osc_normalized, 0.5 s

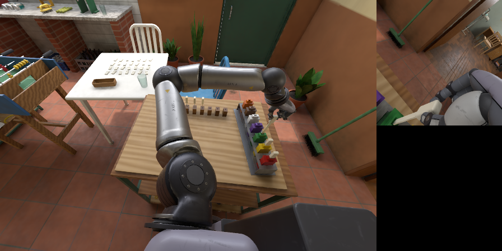R -246 -461 1011, -2 -3 -100, -100 -7 2, 6, tips 14 26 104, 14 51 106, 5 38 53, -8 36 47. Base. Head -85 52. Camera 56 -77 1419, 5 -61 -79, -100 -9 0

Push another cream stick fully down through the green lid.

[0.000, -0.002, -0.226, 0.000, 0.000, 0.000, 1.00, 0.000, 0.000, 0.000, 0.000, 0.000, 0.000, 0.000, 0.000, 0.000, 0.000, 0.000, 0.000, 0.000, 0.000, 0.000, 0.000, 0.000]
